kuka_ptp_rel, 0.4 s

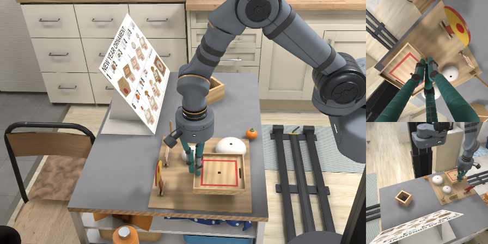R joints -41 37 39 114 -8 30 85, 524 131 72, 1 0 -100, 100 4 1, 9. Torso joints 863. Camera 437 951 892, 11 -78 -62, -99 -10 -5

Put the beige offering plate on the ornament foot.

PTP_REL {A1 10.72, A2 -1.33, A3 -8.51, A4 7.23, A5 -0.65, A6 1.38, A7 -34.60}
GRIP(0.4)
